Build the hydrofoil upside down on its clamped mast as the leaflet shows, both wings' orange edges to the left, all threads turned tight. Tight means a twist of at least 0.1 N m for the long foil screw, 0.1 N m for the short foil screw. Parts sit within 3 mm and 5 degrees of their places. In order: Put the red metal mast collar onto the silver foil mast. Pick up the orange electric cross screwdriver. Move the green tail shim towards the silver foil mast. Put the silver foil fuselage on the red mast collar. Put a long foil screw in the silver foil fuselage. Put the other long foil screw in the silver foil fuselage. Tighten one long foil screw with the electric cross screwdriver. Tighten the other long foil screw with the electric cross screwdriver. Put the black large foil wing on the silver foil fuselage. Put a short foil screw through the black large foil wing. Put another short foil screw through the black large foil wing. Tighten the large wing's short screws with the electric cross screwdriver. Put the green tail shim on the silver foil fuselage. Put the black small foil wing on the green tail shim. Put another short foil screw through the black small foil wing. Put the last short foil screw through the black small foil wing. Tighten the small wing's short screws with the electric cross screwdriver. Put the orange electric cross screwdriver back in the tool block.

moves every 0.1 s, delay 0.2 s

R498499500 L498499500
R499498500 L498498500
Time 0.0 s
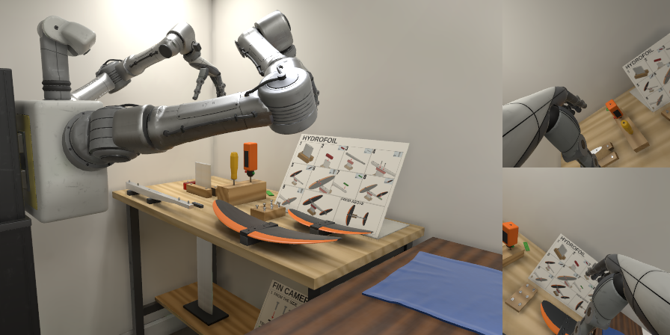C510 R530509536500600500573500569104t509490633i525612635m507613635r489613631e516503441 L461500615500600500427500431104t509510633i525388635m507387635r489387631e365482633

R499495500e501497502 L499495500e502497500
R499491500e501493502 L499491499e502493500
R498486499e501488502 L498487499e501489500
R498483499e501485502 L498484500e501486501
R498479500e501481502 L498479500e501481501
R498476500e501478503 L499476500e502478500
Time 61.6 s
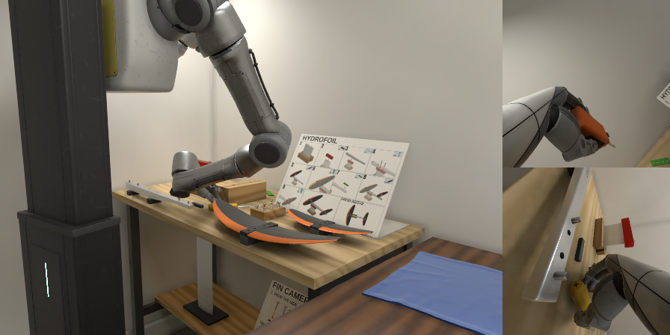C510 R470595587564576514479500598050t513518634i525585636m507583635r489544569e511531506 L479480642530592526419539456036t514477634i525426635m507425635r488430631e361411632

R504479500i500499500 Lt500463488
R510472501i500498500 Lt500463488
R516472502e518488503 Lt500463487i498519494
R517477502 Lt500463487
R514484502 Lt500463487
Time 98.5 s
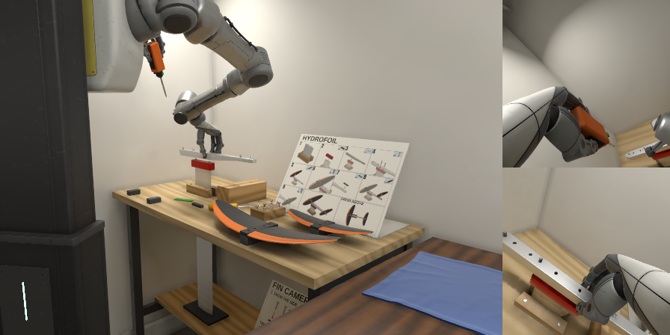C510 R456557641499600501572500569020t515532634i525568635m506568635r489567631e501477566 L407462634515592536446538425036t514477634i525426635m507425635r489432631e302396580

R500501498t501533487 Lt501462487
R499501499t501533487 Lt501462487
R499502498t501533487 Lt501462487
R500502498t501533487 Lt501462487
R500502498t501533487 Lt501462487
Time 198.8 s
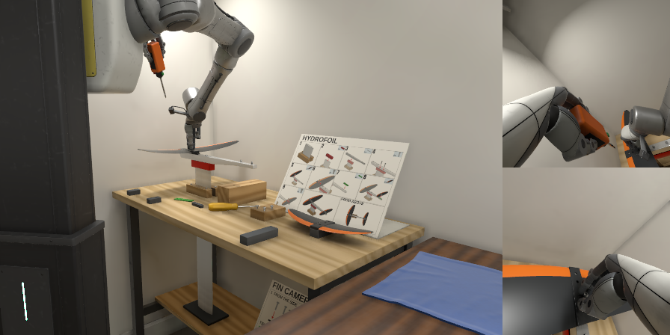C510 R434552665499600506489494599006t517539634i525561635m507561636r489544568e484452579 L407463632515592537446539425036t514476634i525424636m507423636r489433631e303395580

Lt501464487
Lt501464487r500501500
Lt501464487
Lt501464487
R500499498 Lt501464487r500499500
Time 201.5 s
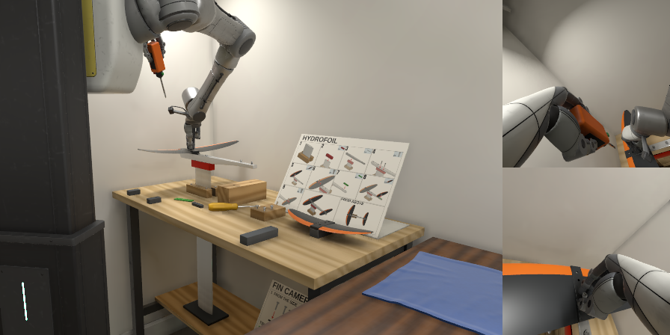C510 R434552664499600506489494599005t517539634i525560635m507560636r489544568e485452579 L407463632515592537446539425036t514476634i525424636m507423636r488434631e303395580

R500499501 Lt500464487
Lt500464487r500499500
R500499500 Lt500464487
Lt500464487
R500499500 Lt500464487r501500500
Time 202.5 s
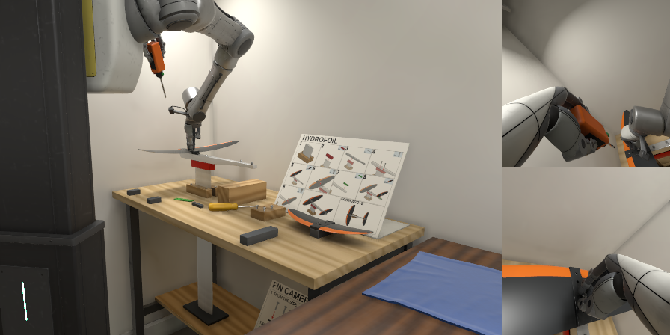C510 R434552665499600506489494599005t517539634i525560635m507560636r489544568e484452579 L407463632515592537446539425036t514476634i525424636m507423636r489433631e303395580

Lt500464487
Rt500499500i500501500m500501500 Lt500464487
Rt500498500 Lt500464487
Lt500464487
Rt500499500i500501500m500501500 Lt500464487
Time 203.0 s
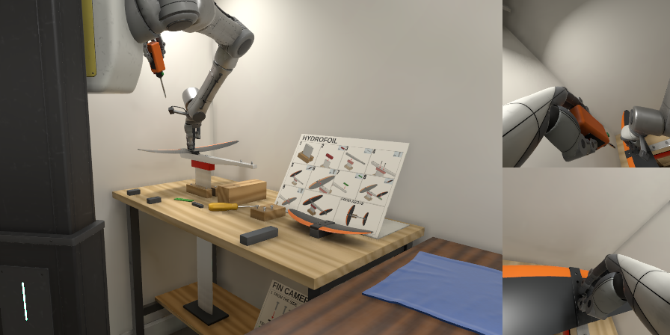C510 R434552665499600506489494599006t517538634i525561635m507560636r489544568e484453579 L407463632515592537446539425036t514476634i526424636m507423636r489433631e303395580

Rt500501500 Lt500464487
Lt500464487
Ri500501500m500501500 Lt500464487
Rt500501500 Lt500464487
Rt500500501 Lt500464487
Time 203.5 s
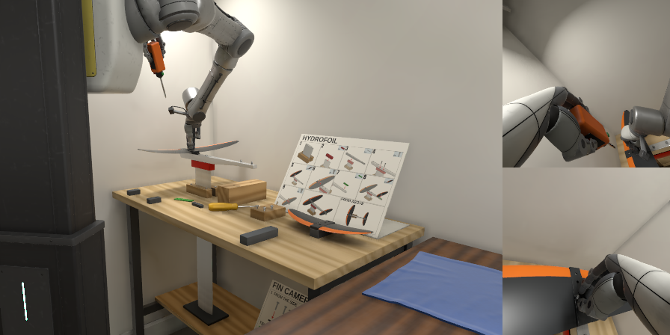C510 R434552665499600506489494599007t517538634i525562635m507562636r489544568e484453579 L407463632515592537446539425036t514476634i526424636m507423636r489433631e303395580

Rt500499500m500501500 Lt500464487
R500499498t500498500 Lt500464487
Lt500464487
Lt500464487
R500498498t500500501 Lt500464487
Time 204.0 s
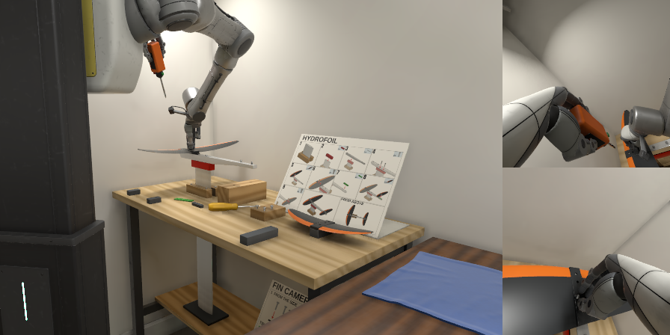C510 R434552665499600506489494599009t516538634i525563635m507563636r489544568e484452579 L407463632515592537446539425036t514476634i526424636m507423636r489433631e303395580

R500495498t500501500 Lt500464487
R500493498t500501500 Lt500464487
R500492499t500499500e494494503 Lt500464487
R501493499t500499500 Lt500464487
R502492498 Lt500464487
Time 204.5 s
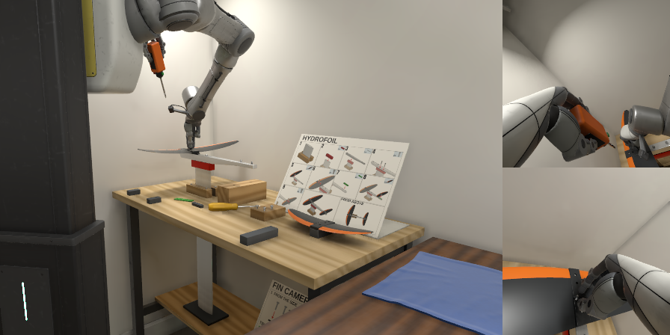C510 R434550665499600506489494599009t516538634i525563635m507563636r489544568e484451579 L407463632515592537446539425036t514476634i526424636m507423636r489433631e303395580

R504492498 Lt500464487r500501500
R506492498 Lt500464487
R507493497 Lt500464487r499500500
R508493497 Lt500464487r500499500
R506494498 Lt500464487
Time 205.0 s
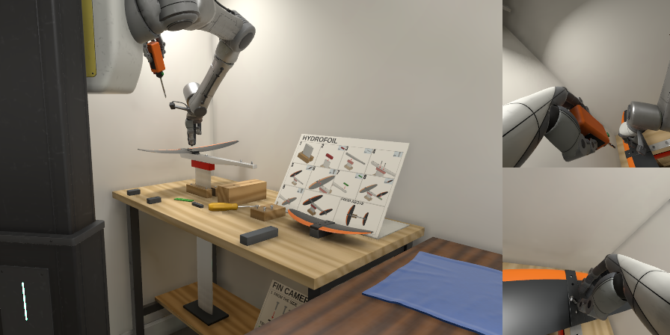C510 R436547665499600506489494599009t516537634i525563635m507563636r489544568e486447579 L407463632515592537446539425036t514476634i526424636m507423636r488433631e303395580

Lt500464487
R501498498 Lt500464487r500501500
Lt500464487
Lt500464487
Lt500464487r500499500
Lt500464487
Rt500499501i500502501m500499499 Lt500464487
Rt498490502i499513503m499493494 Lt500464487r500501500
Rt496477502i499530503m499483476r500500501 Lt500464487
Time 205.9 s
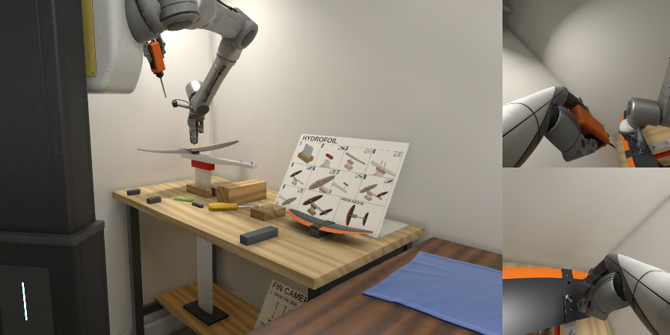C510 R438546665499600506489494599010t516537634i525563636m507563635r489544568e487446578 L407463632515592537446539425036t514476634i526424636m507423636r488433631e303395580

Rt494463500i494538500m500484458r500500502 Lt500464487
Rt494464497i494531497m501493460r500500503 Lt500464487r500499500
Ri494519495m501502472 Lt500464487
Ri496509497 Lt500464487
Lt500464487r500501499
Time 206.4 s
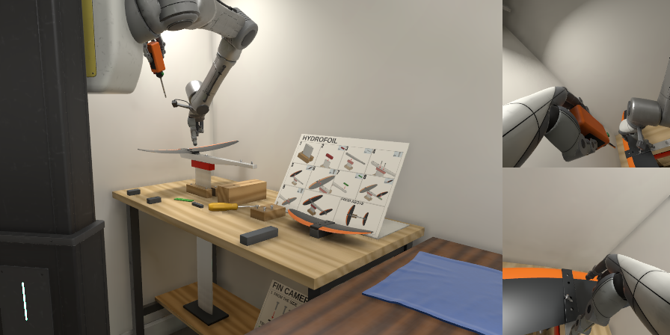C510 R438546665499600506489494599063t510496635i519606637m506545588r489543571e487446578 L407463632515592537446539425036t514476634i526424636m507423636r488433631e303395580

Lt500464487r500502499
Rt501504501i500496501 L502494502t500464487
Rt501507500i500492501 L507486509t500464487r500502500
R499499498500500497500t502510500i500490501 L513475518t500464487
R498498498501501491500t502510500i500490500 L519464527t500464487r501500500
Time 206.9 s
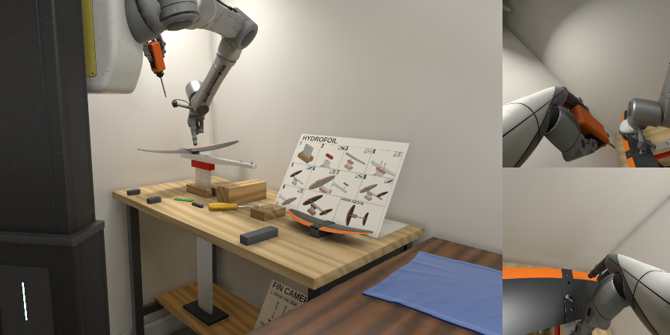C510 R438546665499600506489494599069t509493634i516609635m507547580r489544571e487446578 L408462634515592537446539425036t514476634i526424636m507423636r488433630e304395580

R495496497502503484500t502510500i500490500e473495509 L522458533t500464487r501498501e529480496
R492495496503505476500t502510500i500490500e464499511 L522456534t500464487e533479496
R490495496503506470500t502510500i500490500e455505512 L519460529t500464487r500499500e531484497
R489495496503506467500t502510500i500490500e450515512 L514469522t500465487e525490498
R490496496503506466500t502510500i500489500e445520509 L508480514t500465487e517496500
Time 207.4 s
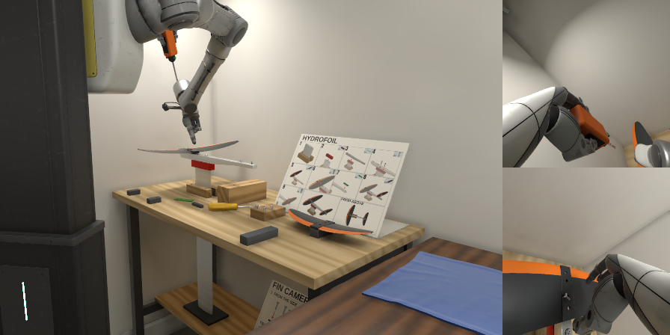C510 R437544664524597509492493599044t512510634i516592636m507547580r489544571e479444581 L418444649514592536446538425036t514476634i526424636m507423636r489433631e315386578

R491496496504506467500t502509500i500489500e446526506 Lt500465487r500501500e509499502
R491496496503505471500t501507500i500489499e454532502 Lt500465488r500502500
R493497496502504478500t501507501i500494500e468534499 Lt500465488r500501500
R497498496502502486500t501508500i500495500e481528499 Lt500464488r500498500
R500499497501501493500t500499500r500500499 Lt500464487
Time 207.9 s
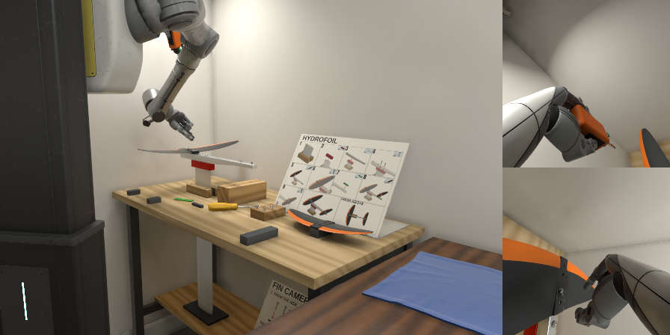C510 R434542663570571508497491600021t514523634i517575635m507547580r489544571e456452585 L421438655515592537446539425036t514476634i526424636m507423636r488434631e321382576

Rt500500499i500495499m500500498r500500498 L502498498t500465487r500499500
Rt500502500i499499500m500500501r500500501 Lt500465488r500503499
Rt500503500i500499500m500500501r500500501 Lt500465488
Ri500499500m500500499r500500499 Lt500464488r500501500
Rt500501500i500499500m499500500r500499500 Lt500464487
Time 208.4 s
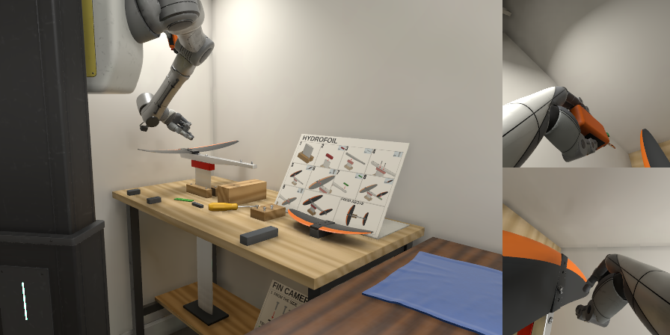C510 R434541663576564508498490599014t515529634i516571635m507547580r489543571e451458584 L421438655515592537446539425036t514476634i526424636m507423636r488434630e321382576

Rt500502500i500498500r500499500 Lt500464487r500499500
Ri499501500m500500501r500500501 Lt500464487
L501499498t500464488
R502499499i500501500 Lt500465488r500502500
Lt500465488
R501499498 Lt500464487r500501500
Lt500464487r500497501
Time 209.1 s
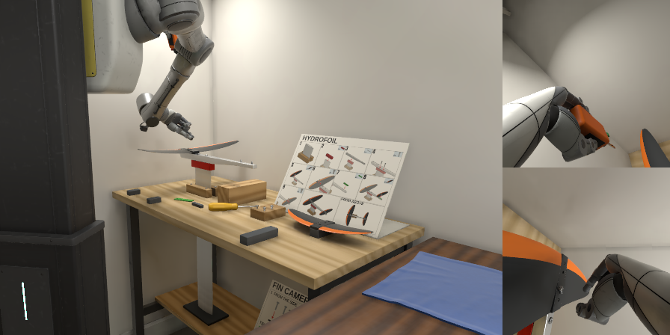C510 R434542663576564508498490599012t515531634i516571635m507547580r489543571e451458584 L421438655515592537446539425036t514476634i526424636m507423636r488434630e321383577

R500499498 Lt500464488m499516494
R497505500501501500500e494517498 Lt500465488r501499500
R493512501e491529496 Lt500465488r501501500
R491518500500502500500 Lt500465487
R492519500 Lt500464487
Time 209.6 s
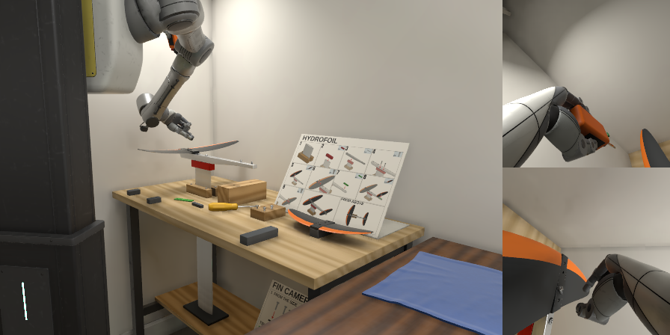C510 R434542663576564508498490599012t515531634i517571635m507547580r489543571e451460584 L421438655515592537446539425036t514476634i526424636m507423636r488432631e321383577

R494517500 Lt500464487r500499500
R497512499501500500500 Lt500464488
R500506498 Lt500465488
Lt500465488r500501499
Lt500465488
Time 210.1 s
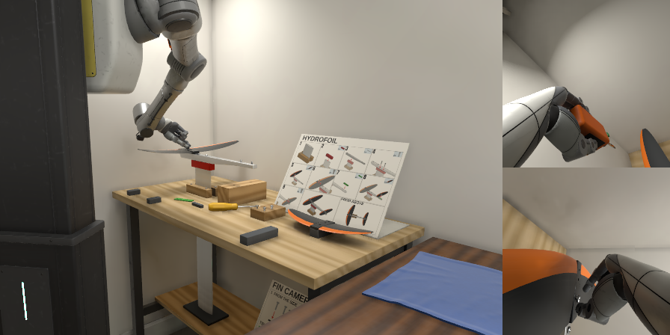C510 R430551664576564506501490599012t515531634i517571635m507547580r489543571e445472581 L421438655515592537446539425036t514476634i526424636m507423636r489432631e321383577

Lt500464488r500502499
Lt500464488r500503499
R501500498 Lt500464488
R501501498 Lt500464487r500502500
R501502498 Lt500464487r500501500
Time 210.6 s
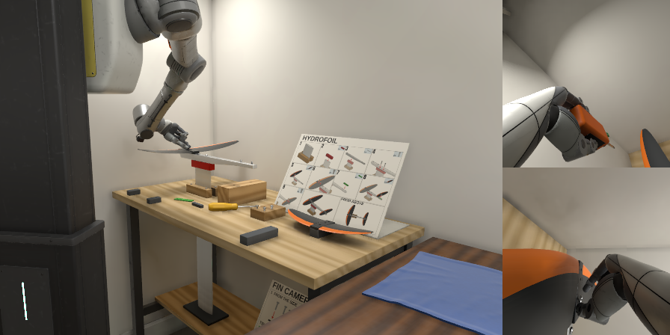C510 R430552664576564506500489599012t515531634i517571635m507547580r489543571e445472581 L421438655515592537446539425036t514476634i526424636m507423636r488434630e321383577

R501502498 Lt500464487r500499500
R501502498 Lt500464487r500498500
R500501498 Lt500464487r501500500
R500502498 Lt500464487r500503500
R500503498 Lt500464488m499515495
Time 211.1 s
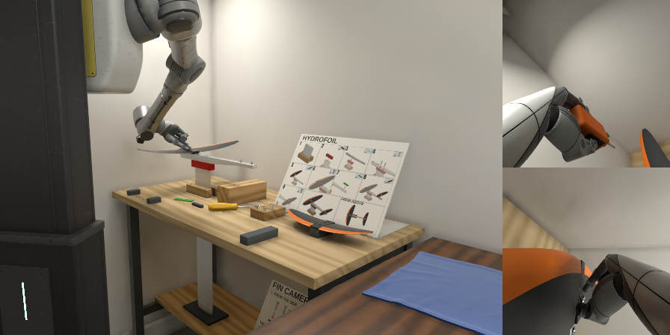C510 R430553664576564506501489599012t515530634i517571635m507547580r489543571e444474581 L421438655515592537446539425036t514476634i526424636m507423636r488433630e321383577

R501499498 Lt500464487r500499500
Lt500464487r500496501
Lt500464487
Lt500464487r500501500
Lt500464487
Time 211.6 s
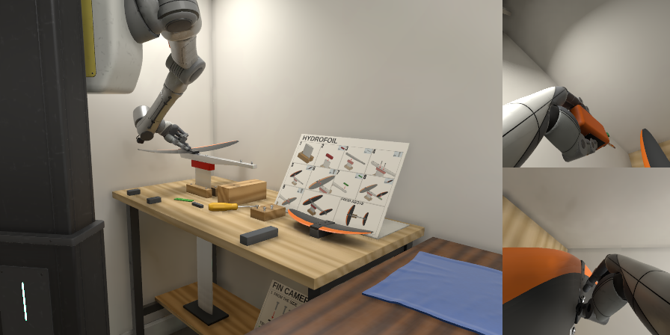C510 R430553664576564506500490599012t515530634i517571636m507547580r489543571e444474581 L421438655515592537446539425036t514476634i526424636m507423636r488432631e321383577

R500499498 Lt500464487
Rt500502500i500498500 Lt500464487r500499500
Rt501505500i500495500 Lt500464487
Ri500495500 Lt500464487r501500500
Rt501505500i500494500 Lt500464487r501502499
Rt501505500i501495500 Lt500464488
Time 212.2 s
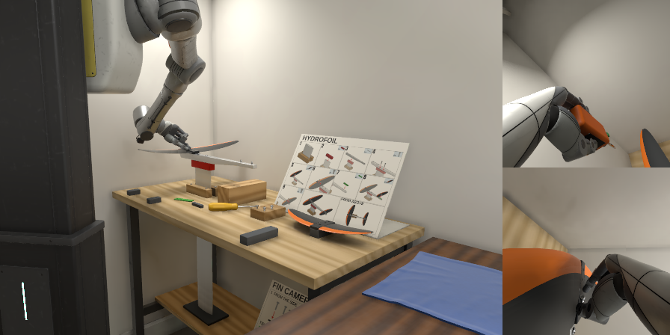C510 R430553664576564506500490599011t515531634i517569636m507547580r489543571e444474581 L421438655515592537446539425036t514476634i526424636m507423636r488432631e321383577

Rt501506500i501494500 Lt500464487
R501499499t501507500i501494500 Lt500464487
R501499498t501507500i500494500 Lt500464487
R501499498t500504499i500496499 Lt500464487
Rt501507497i501494497m500500498r500500498 Lt500464487
